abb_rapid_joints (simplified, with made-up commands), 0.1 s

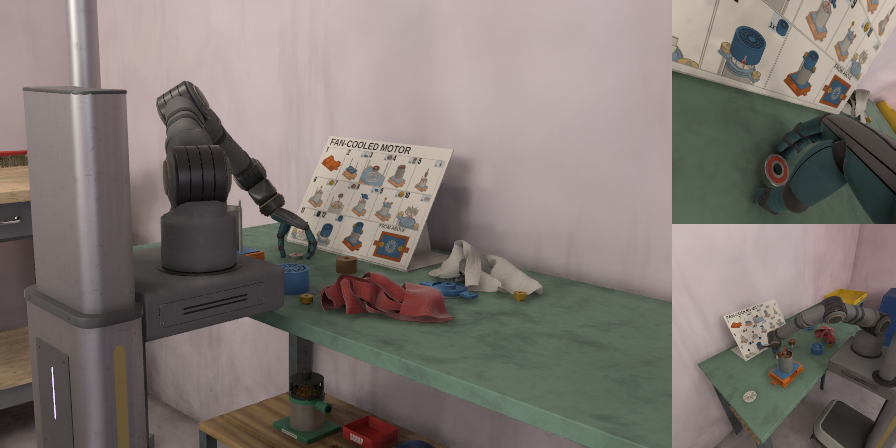R joints -67 61 -37 80 -6 48 99, 493 254 13, 0 0 -100, 67 -74 0, 46, tips 13 10 105, 20 68 106, 5 69 106. Torso joints 592. Base. Camera -707 -1181 463, 67 72 -20, 73 -68 1
MoveAbsJ [-67.4,61.0,-37.2,79.7,-6.3,48.5,98.6], v10, fine, tool0;
g_MoveTo 45.5;
Set_thumb [13.0,10.4,104.5];
Set_index [19.8,68.2,105.7];
Set_middle [5.3,68.9,105.6];
Set_torso [592.4];
Set_base [0.0,0.0,0.0];

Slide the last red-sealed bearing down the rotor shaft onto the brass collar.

g_MoveTo 34.7;
Set_thumb [13.0,16.4,104.5];
Set_index [19.8,63.2,105.7];
Set_middle [5.3,63.8,105.6];
